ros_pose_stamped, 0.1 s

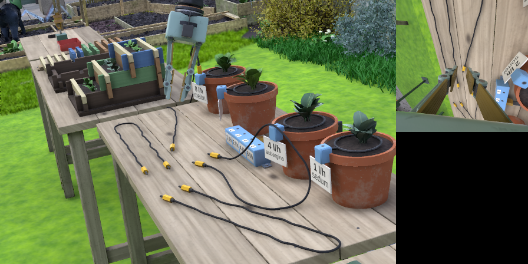R 934 -166 157, 36 21 -91, -92 25 -31, 30. Base. Camera 1407 1618 686, -27 -90 -34, -94 32 -12
pose: {position: {x: 0.9335, y: -0.1661, z: 0.1566}, orientation: {x: -0.612, y: 0.762, z: -0.034, w: 0.211}}
gripper: {position: 0.0295}
base: {forward: 0.0000, left: 0.0000, turn_left: 0.000}

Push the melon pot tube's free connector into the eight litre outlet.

pose: {position: {x: 0.9521, y: -0.1528, z: 0.1426}, orientation: {x: -0.584, y: 0.774, z: 0.035, w: 0.242}}
base: {forward: 0.0000, left: -0.0002, turn_left: 0.000}
